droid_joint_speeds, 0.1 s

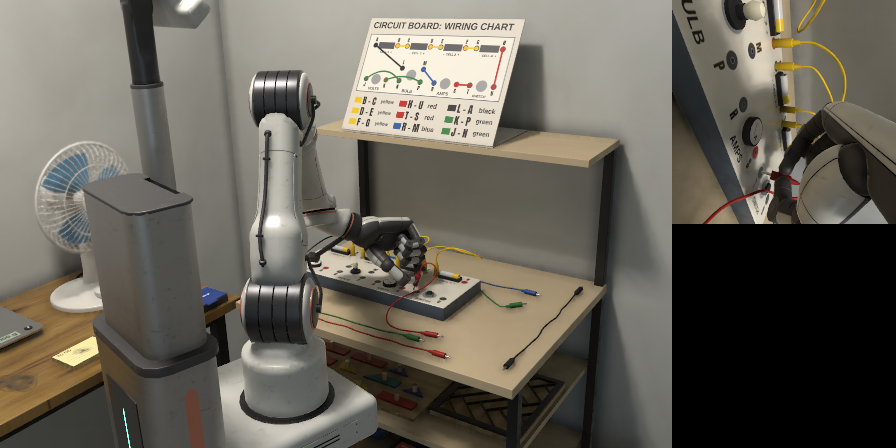R joints -44 15 127 -101 65 54, 539 156 816, 24 -73 -64, 95 31 0, 0, tips 25 52 154, 27 78 157, 9 64 89, -14 61 80, -31 59 73. Torso joints 380. Camera -537 -967 1519, 56 75 -34, 79 -61 -5

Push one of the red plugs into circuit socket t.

[0.02, -0.04, 0.00, 0.02, -0.01, -0.05, 1.00, 0.000, 0.000, 0.000, 0.000, 0.000, 0.000, 0.000, 0.000, 0.000, 0.000, 0.000, 0.000, 0.000, 0.000, 0.000, 0.000]
